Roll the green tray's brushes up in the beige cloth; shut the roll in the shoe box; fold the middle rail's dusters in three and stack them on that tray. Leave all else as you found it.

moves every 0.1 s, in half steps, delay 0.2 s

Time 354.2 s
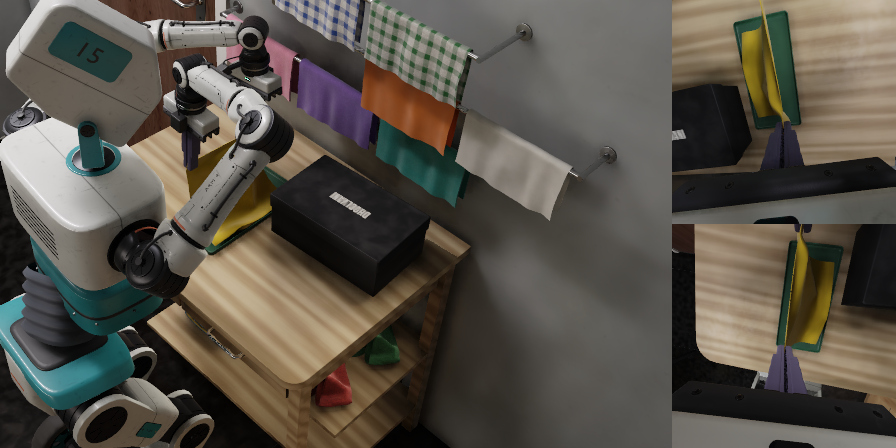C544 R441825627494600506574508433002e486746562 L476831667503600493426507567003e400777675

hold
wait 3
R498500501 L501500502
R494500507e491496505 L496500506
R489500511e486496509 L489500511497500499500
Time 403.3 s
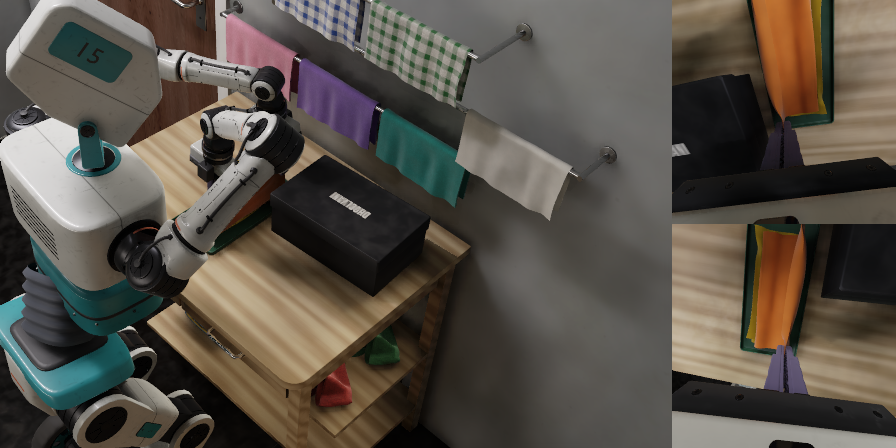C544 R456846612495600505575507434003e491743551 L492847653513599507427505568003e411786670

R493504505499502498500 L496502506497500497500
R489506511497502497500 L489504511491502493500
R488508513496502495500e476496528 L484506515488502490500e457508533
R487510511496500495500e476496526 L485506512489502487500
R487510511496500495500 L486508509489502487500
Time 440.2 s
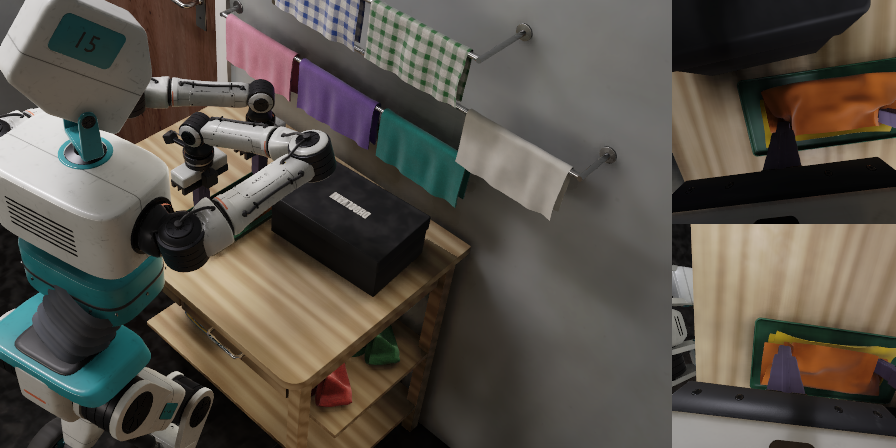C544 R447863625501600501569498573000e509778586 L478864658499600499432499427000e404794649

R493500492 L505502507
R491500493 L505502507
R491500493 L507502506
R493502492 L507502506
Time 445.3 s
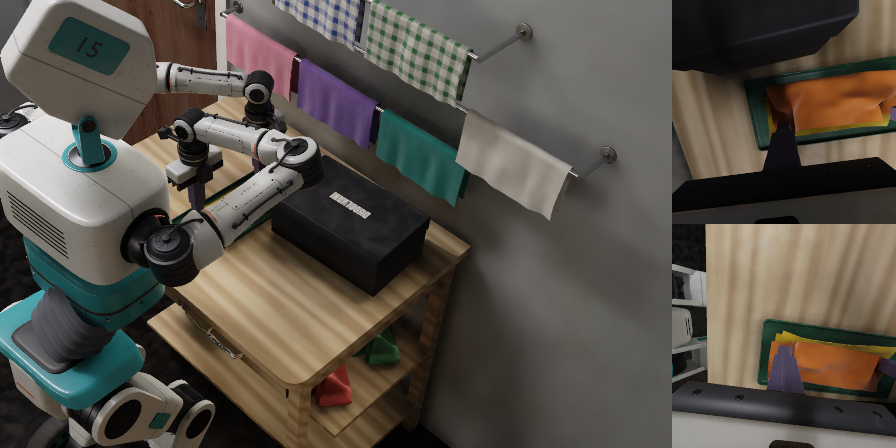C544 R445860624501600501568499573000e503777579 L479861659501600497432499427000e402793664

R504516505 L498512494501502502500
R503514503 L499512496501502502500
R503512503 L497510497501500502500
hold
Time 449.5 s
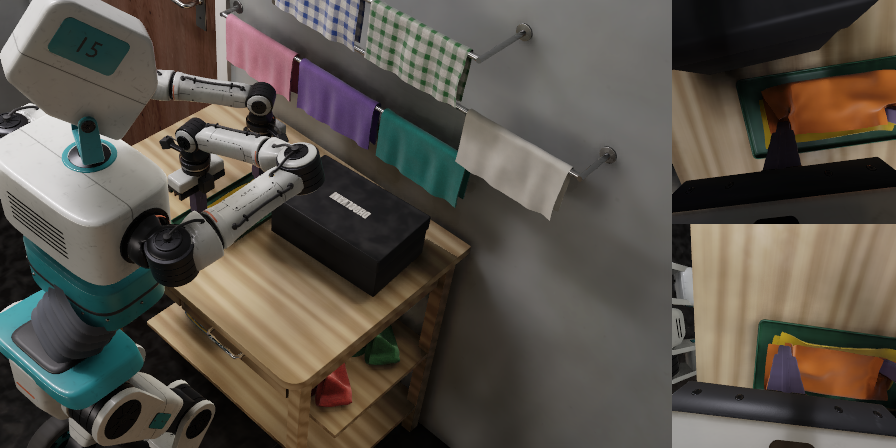C544 R445866623501600501569498573000e503781580 L479866659499600498432498427000e404796663

R493502492 L505504507502500499500
R495502493 L507504506
R495502493 L507504506
R493502492 L505504507
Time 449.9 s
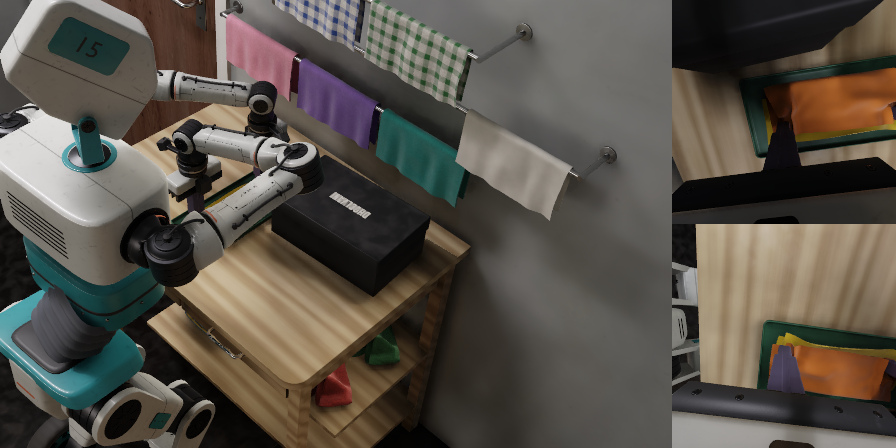C544 R444866622501600501569498573000e503781580 L480866660499600499431499427000e405796662

R493502492 L505504507
R495502493 L505504507
hold
hold
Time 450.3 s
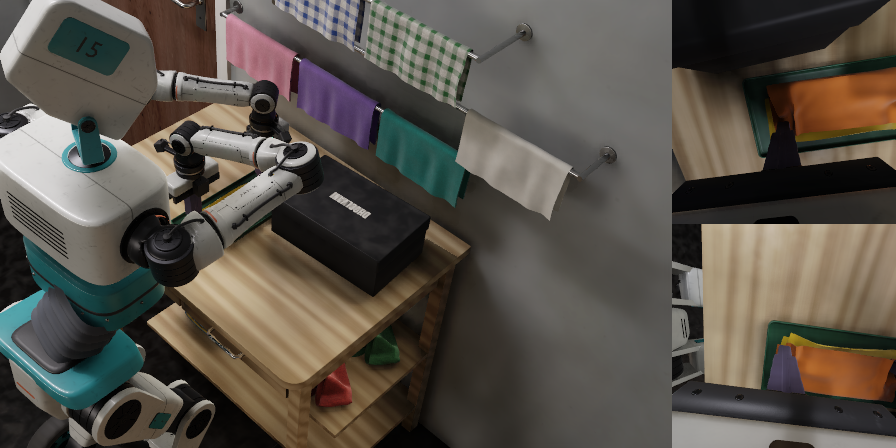C544 R442866620501600501568498573000e503781580 L480866661499600499431499427000e406796661

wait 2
R497502499 L503504503
R497502497
R496502495 L504502505
R497502497
R497502497 L503504503
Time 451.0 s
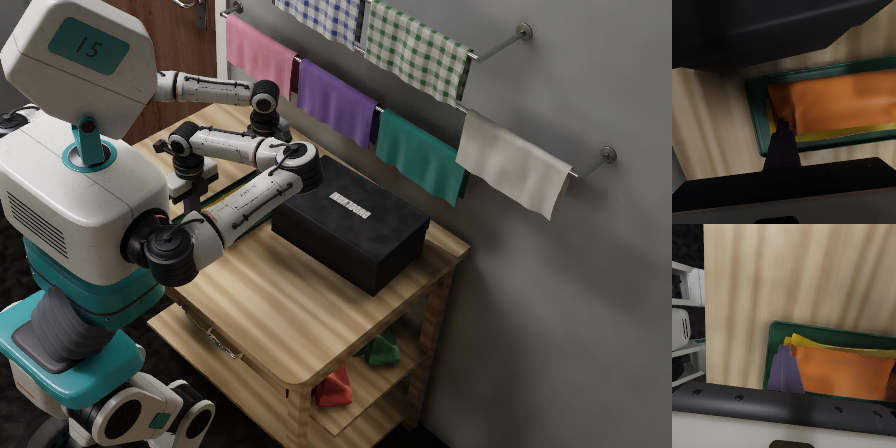C544 R442866620501600501569498573000e503781580 L481866661499600499431499427000e406796661

R497502497 L503504503
hold
hold
hold
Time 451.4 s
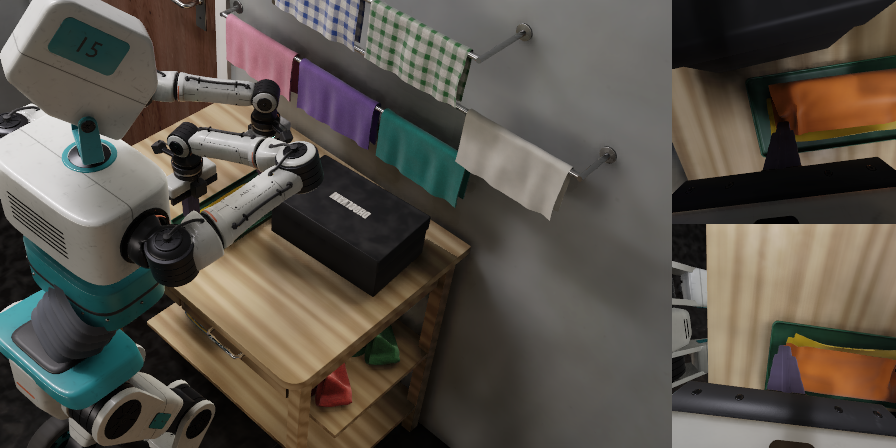C544 R441866619501600501568498573000e503781580 L481866661499600499432499427000e407796661

R500494500 L501496502
R500486500 L501488502501500502500
R500478500 L500478500500500500500
R501470502 L499470498499500498500
R501462502 L497462499497500497500
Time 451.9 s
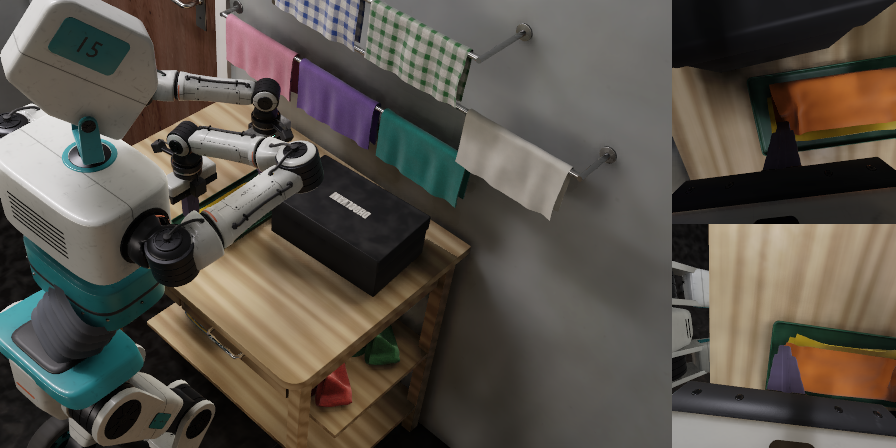C544 R441864619501600501568499573000e503779580 L481864662499600499432499427000e407795661

R500460500500500500510 L499460496496500495510
R500454500500500500507 L495454498496500495507
R500450500500500500513 L491450499494500496513
R500444500 L487444500494500496500
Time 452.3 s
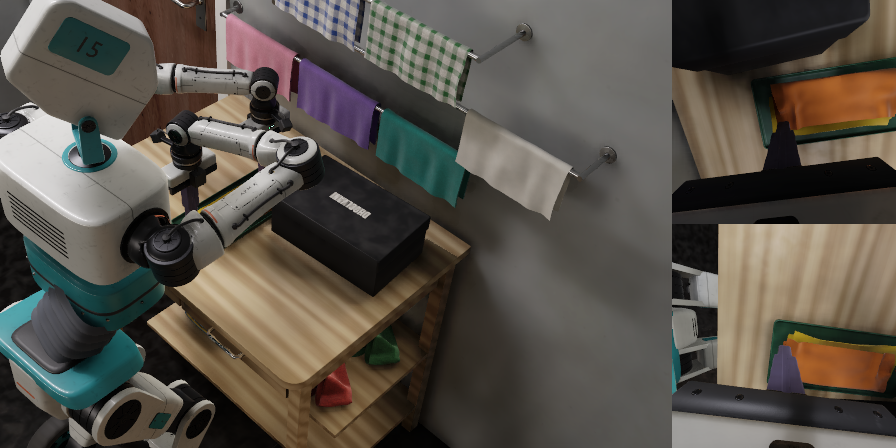C544 R441856619501600501568498573000e503775578 L481856661502600497432499427000e404791663

R500444500e498468490 L484444502496500495500
R500464500e499476492 L487464500
L496488500498500501500
hold
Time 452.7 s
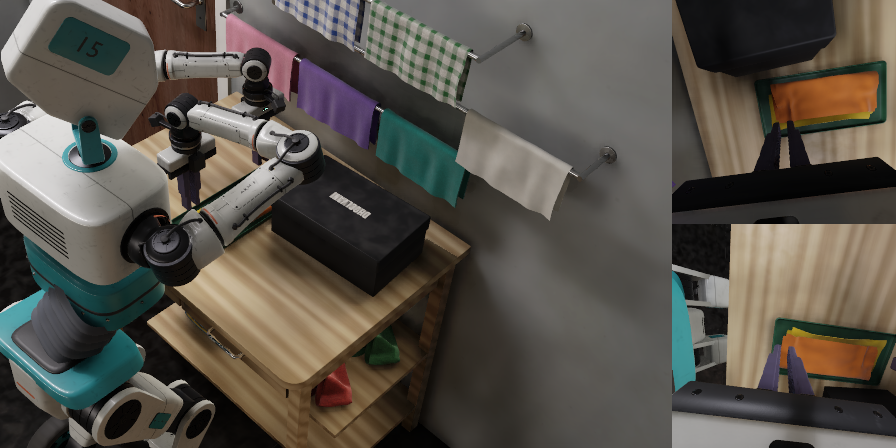C544 R441844619501600502569498573013e503769576 L478844661506600494431500427013e399787666

hold
hold
hold
hold
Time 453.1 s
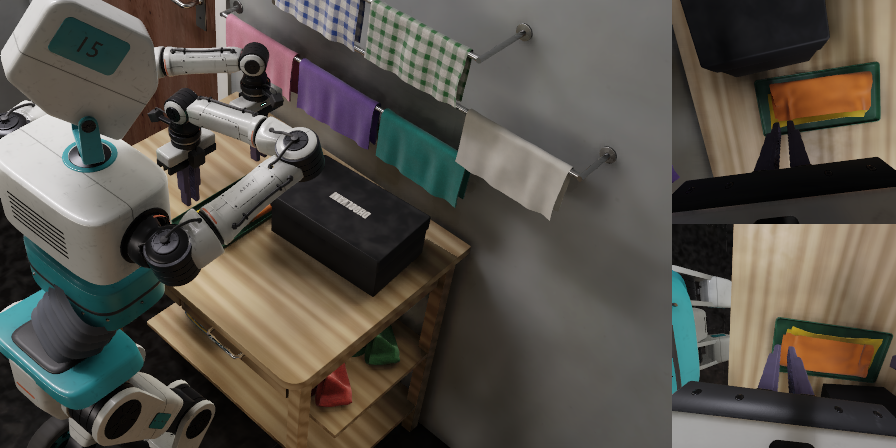C544 R441844619501600501568498573013e503769576 L478844661505600493432499427013e400787666

R528478496507496497503 L501484497500500500503
R557456493514494492505 L504466494500500500505
R569446491517494489500 L505458490e503470492
R567448492517492489508 L503460490500500500508
R566448494515492490500 L502460495
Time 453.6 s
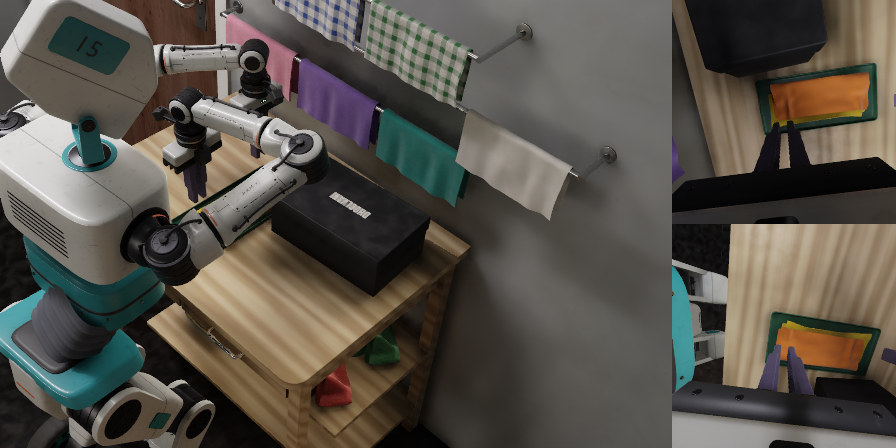C544 R449838618504600508566491574013e508766567 L478839660505600493432499427013e401783665

R568450494515492490500 L505460492
R566452494515492490500 L505462492
R565452497515494490505e520490433 L503462492502500499505
R565454501517494487500 L504464494509496495500
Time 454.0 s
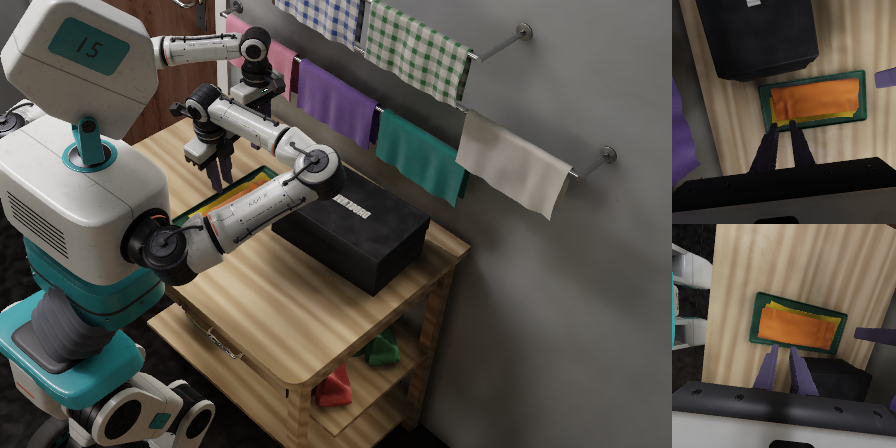C544 R464826617511597521560477576021e515764552 L479830659505600493432499427021e402779663

R565456501517494487503 L506464498516492492503
R563458502517492489500 L506466500522490490500
R562462505515492490500 L508466499525490486500
R563464508515494490500 L509468501525488486500
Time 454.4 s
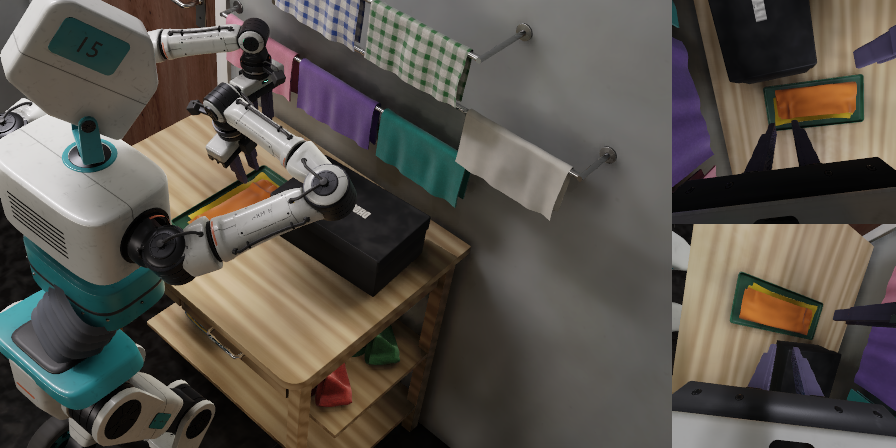C544 R478816617517592534554462575029e518764538 L480822658510600502435508425029e401774663

R562466511517494489505 L507468502525488488505
R560470512517492489500 L506468500525488488500
R559472514517492489503 L506468500525488486503
R558476519517494489500 L507472502525488486500
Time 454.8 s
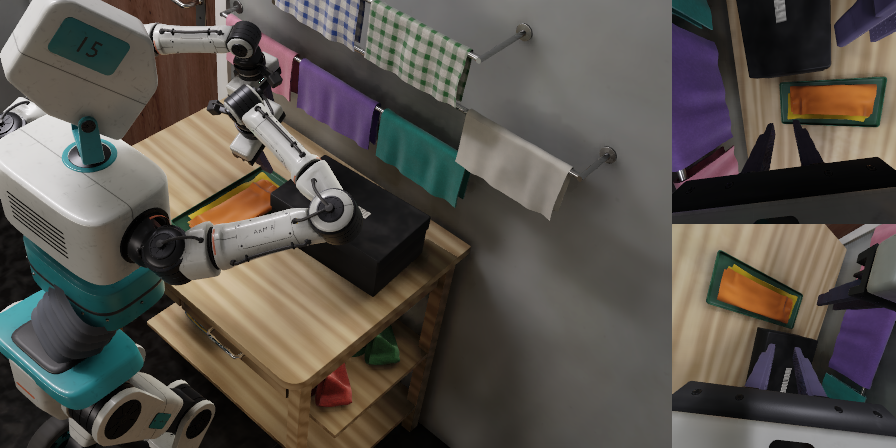C544 R491809619521586547546449573034e521768527 L482815658518596523443529423034e399768662

R557480521517494489500 L506474500525488488500e501470485
R557482521517494489500 L506474500525488488500
R557486521517492489505 L504474499525488486505
R557490526517492489500e499520470 L504478499525490486500
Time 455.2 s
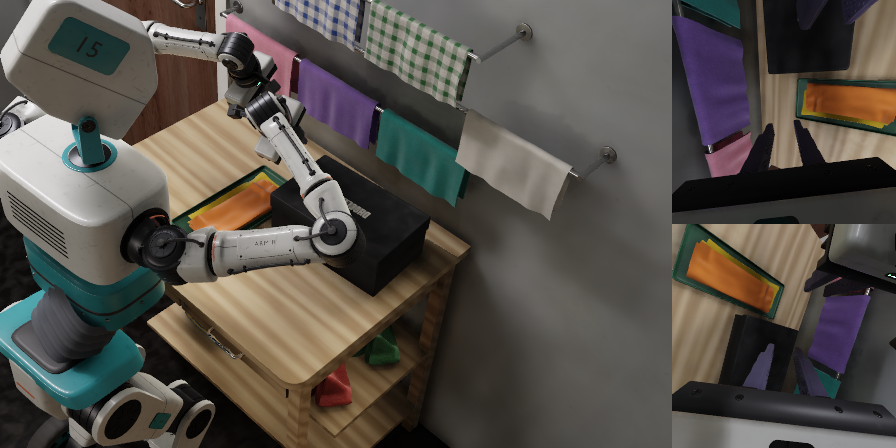C544 R504804623525577558538437568037e522773519 L483809658524587543454549426037e399762659

R556492528517494489503e499516475 L504478500525490488503
R554492529517494489500 L504482500525488488500
R554496529517492489500 L506482498525488486500
R552496532517492489500 L504486499525488488500
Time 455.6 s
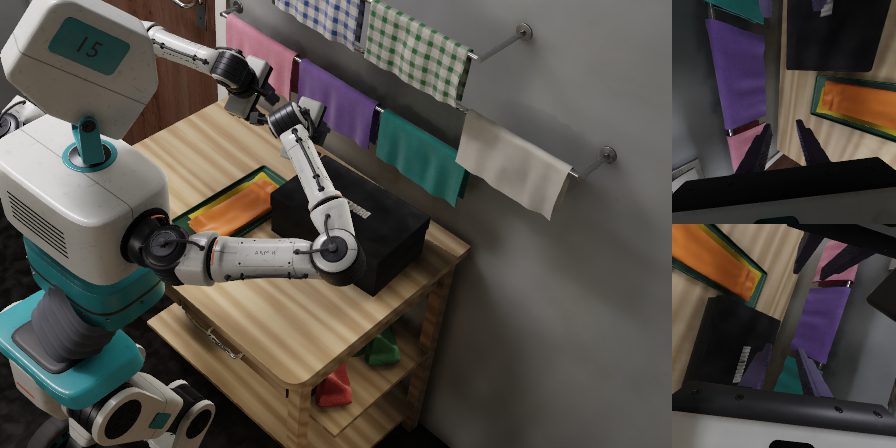C544 R516801629527567569529426561045e522777514 L484804658528575560466567434045e401758655

R552496532517494489505 L504486499525488488505
R552496532518494491500 L503488497527488486500
R548496531516494492500 L503490497525488486500e518484463
R530496518511496494500 L501494497514494492500e511482472
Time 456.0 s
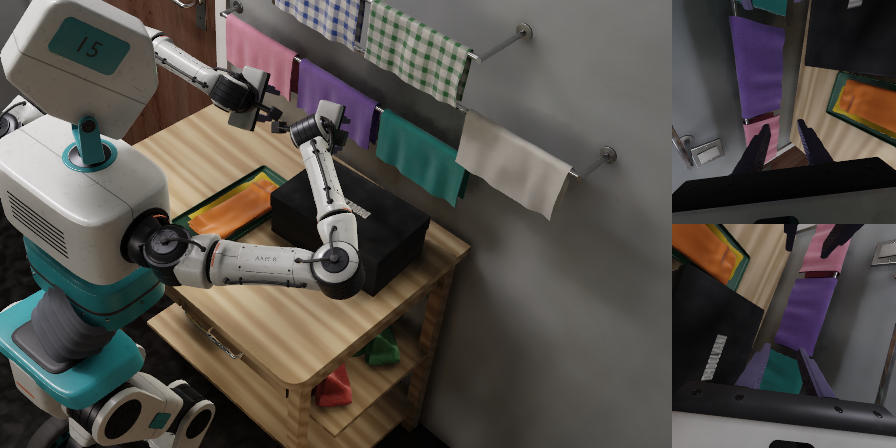C544 R528801636527556578520417553050e522782511 L485801657528558576479581446050e406757649

L500498500504498499500
hold
hold
hold
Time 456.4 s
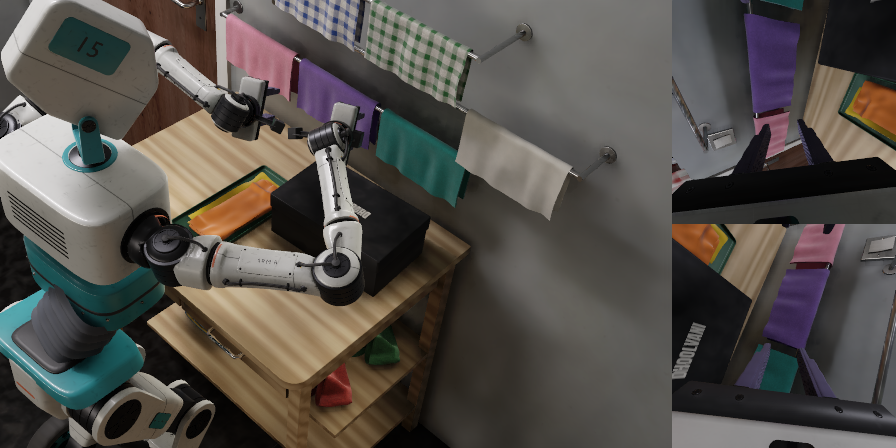C544 R533800639527550582516413548050e522783511 L485800657527550582485587452050e407755646

hold
B497500502
B488500508
L499498498 B475500517
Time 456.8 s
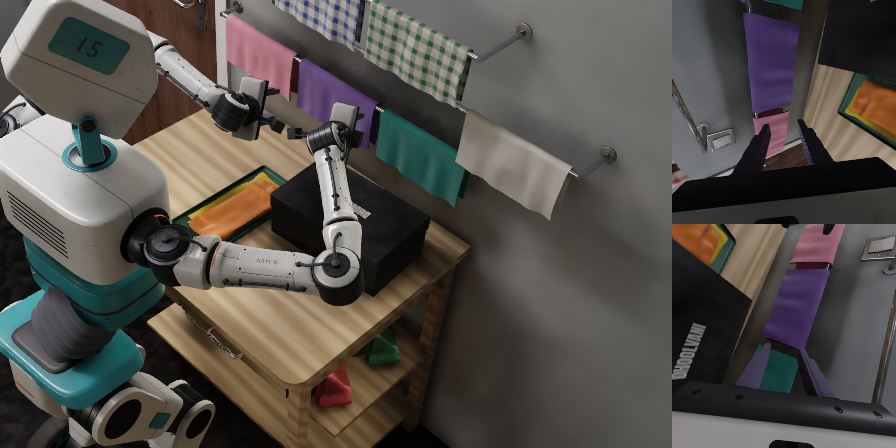C544 R533800639527550582516414548050e522783511 L485800657527550582485586452050e407755646

B462499525
R496496500 L497496497 B452498532
L497498499 B444498537
B439498541
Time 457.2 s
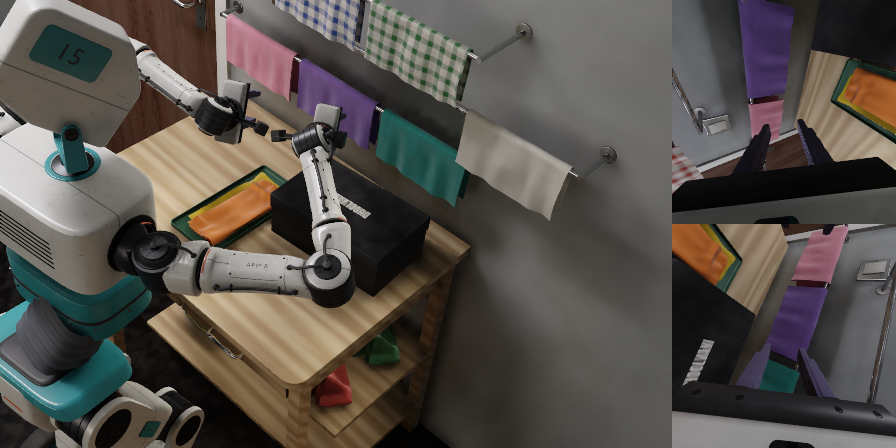C544 R517800637521550584513414549050e516783508 L469800651521550584488586451050e391755634

B438498542
B439498542
B443498539
B450498534
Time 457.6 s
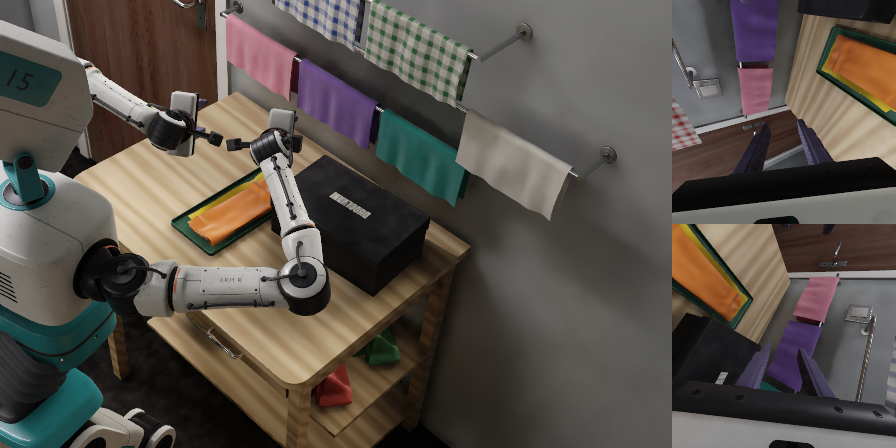C544 R490800630510550586506413550050e505783503 L440800639511550586494587450050e365754612

B459498528
B470499521
B483500512
R503502501 L503502503 B495500503
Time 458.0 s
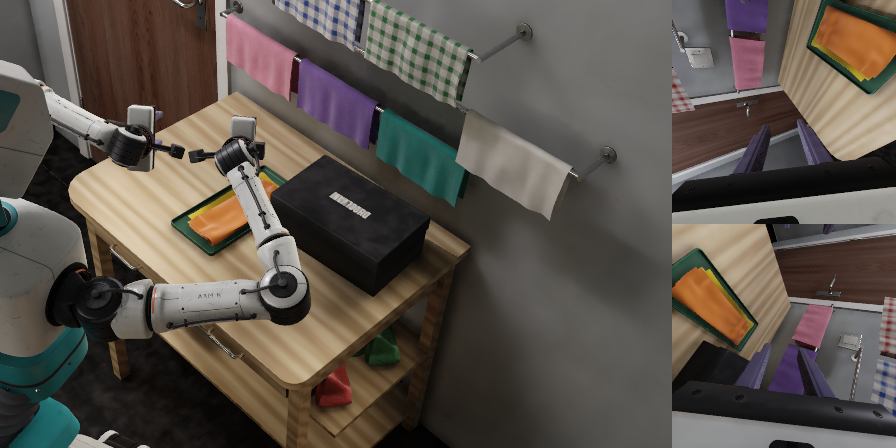C544 R472800623503550587502413550050e498783498 L421799627503550587499587450050e349754594

B500500494
B501500485
B500500476
R501500497 B500500468
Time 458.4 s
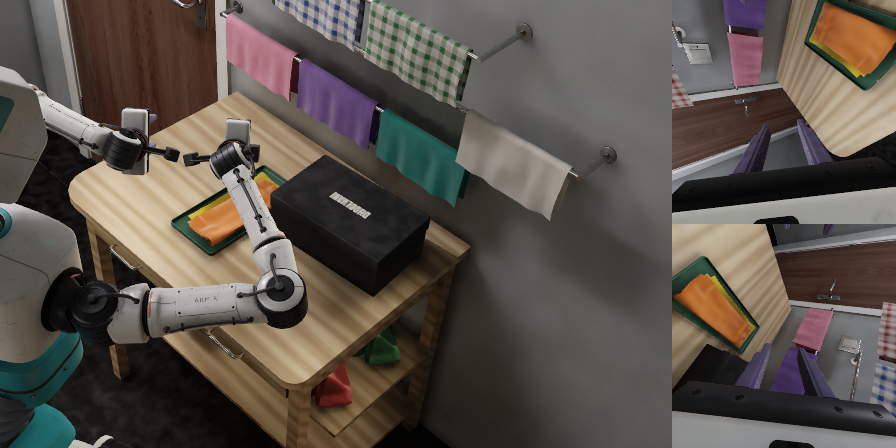C544 R473800621504550586503414550050e498783495 L423800626504550586498586450050e350755593

L501500497 B499500461
B499500454
B500500447
L502500499 B500500440
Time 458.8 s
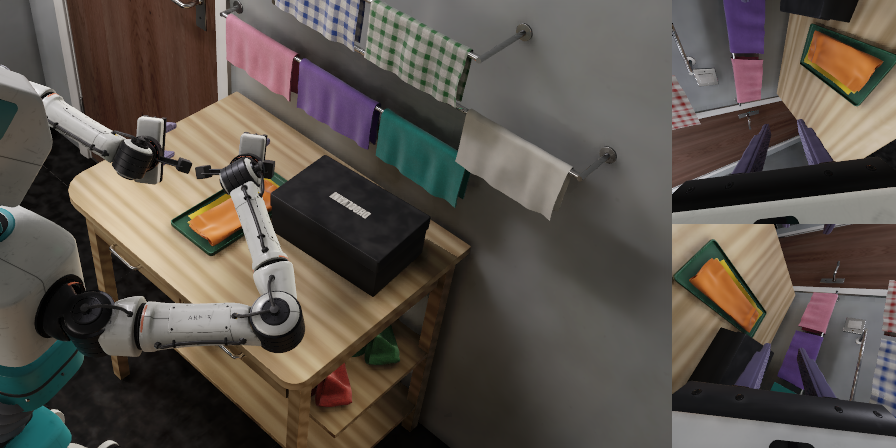C544 R486800607514550585508413549050e496783478 L437800617514550585492586450050e361755594

R502500499 B500500434
B500500429
B500500426
R500500500 B500500423
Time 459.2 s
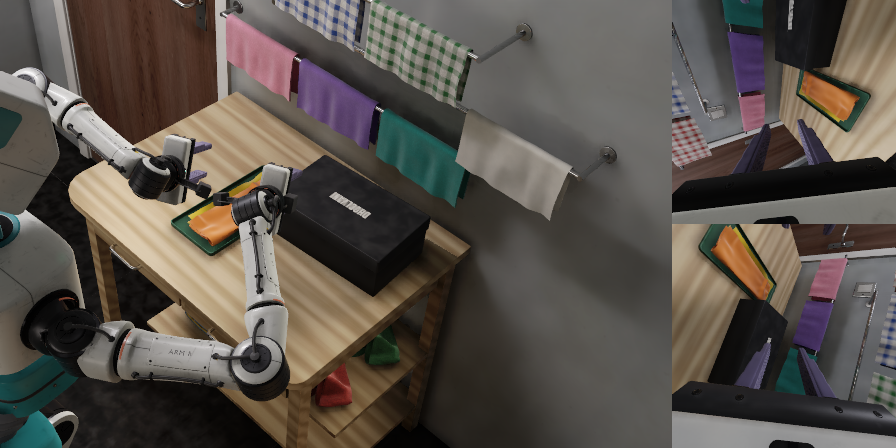C544 R505800580530550581518413547050e488783452 L458800600530550581483586453050e379755592

B500500420
B500500418
B500500418
B500500419
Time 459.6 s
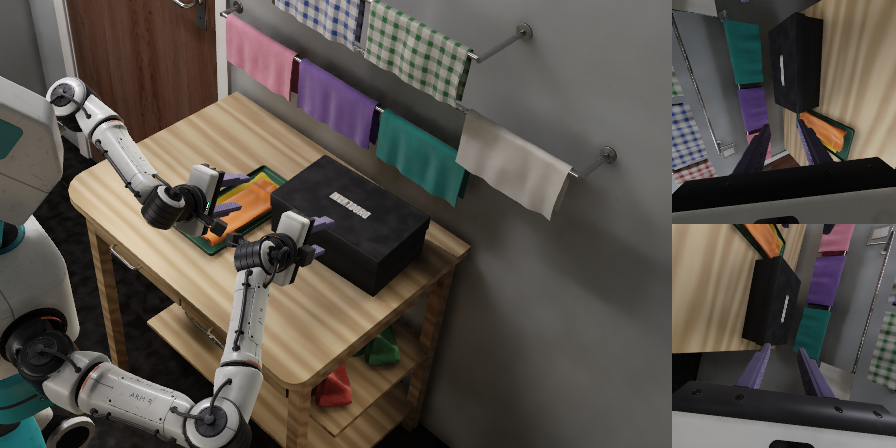C544 R519800543549550572529413541050e472783423 L478800574549550571472586458050e400755584

B500500420
B500500422
B500500425
B500500429
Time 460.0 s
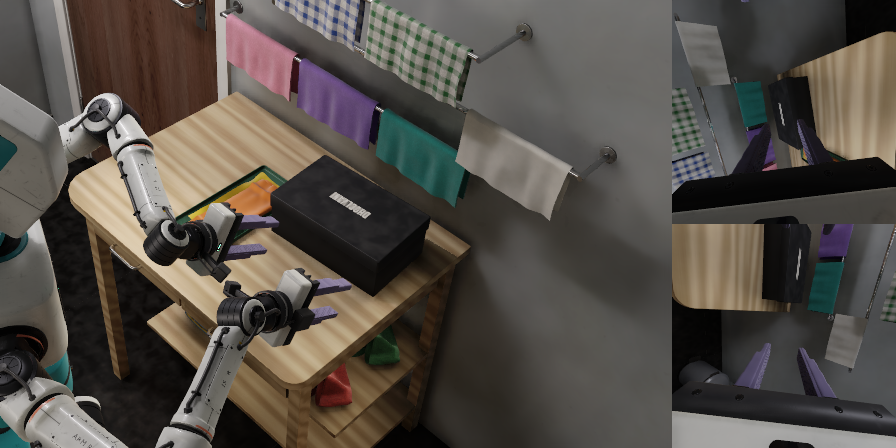C544 R524800503565550558538413533050e450783398 L492800543565550557463586466050e419755572

B500500433
B500500439
B500500445
R501500502 B500500452
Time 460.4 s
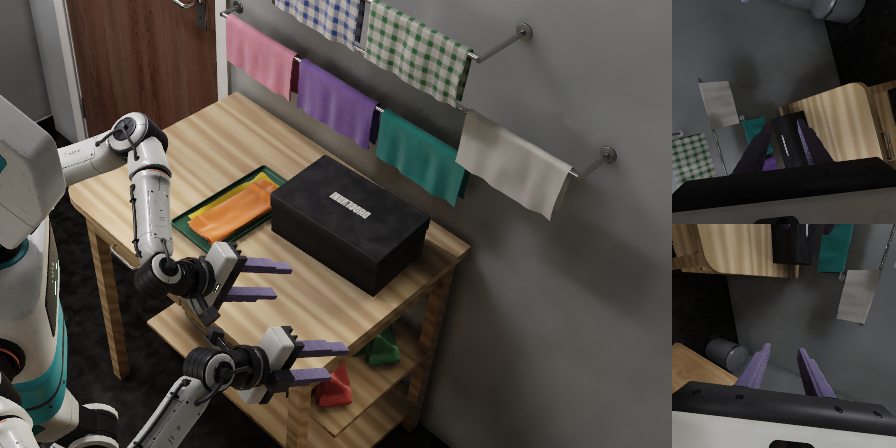C544 R521800470575550543544413525050e426783382 L497800515575550543457587475050e431755559

B500500459
R501500502 L501500502 B500500467
B500500475
R501500502 B500500484
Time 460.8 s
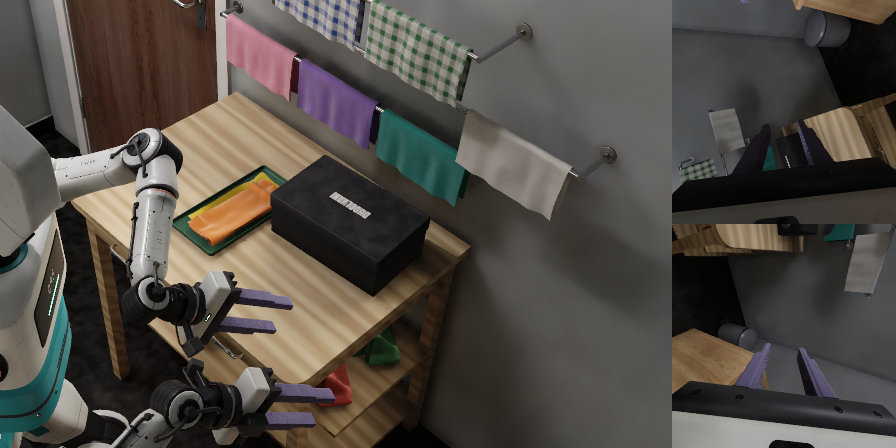C544 R515800450580550533546413519050e410783375 L498800498580550533454587481050e438755550

R501500504 L501500502 B500500492
hold
hold
hold
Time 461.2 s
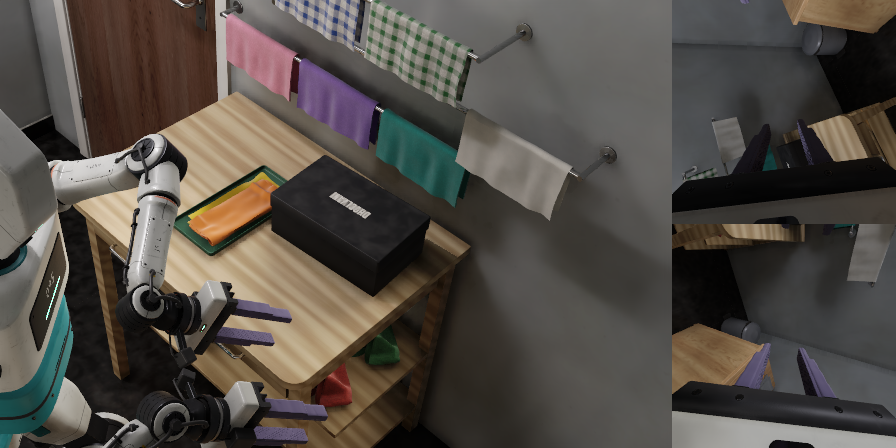C544 R514800446581550531547413517050e407783373 L498800494581550530453587482050e440755547

hold
B501500501
B508500508
B520500520
R505504502 B534501533
R506504504 L506504504 B545502543
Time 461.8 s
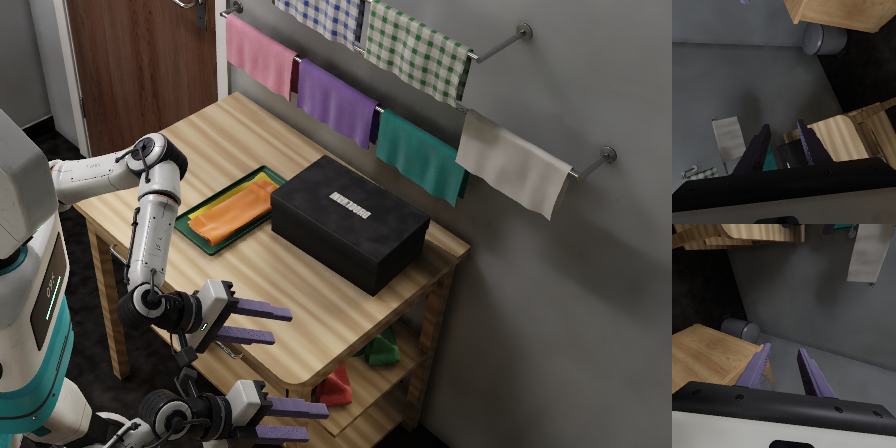C544 R516800448581550532546413518050e414783375 L499799496581550532454587481050e442755550

B553503552
B559503558
R503500501 B562503562
B563504563
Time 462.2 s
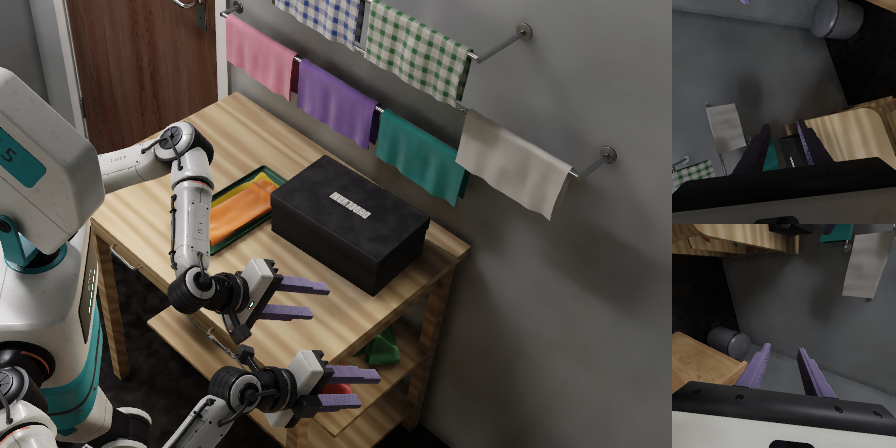C544 R543800472575550543544413524050e455783386 L520800517575550543457587475050e456755563

R499500503 B562504561
B558503557
B550502550
B541502541
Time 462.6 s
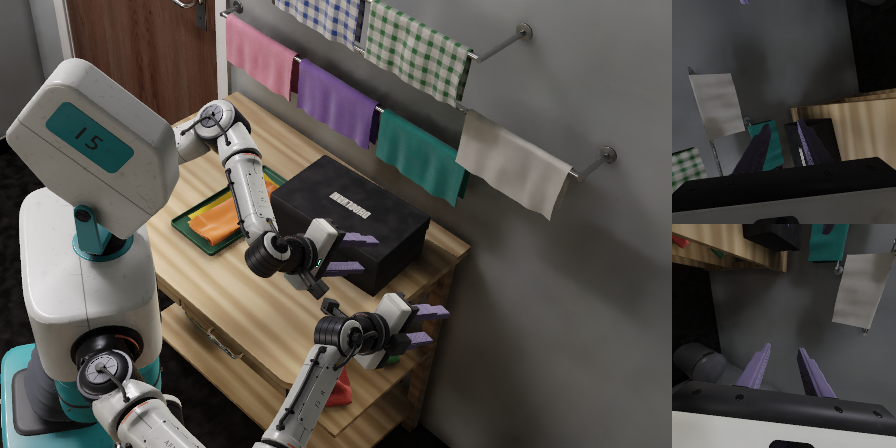C544 R573800509566550556539414532050e502783408 L542800549566550556462586467050e470755582

R497496497 B530501530
R499498496 B518500518
L499498496
R498498494 L498496494
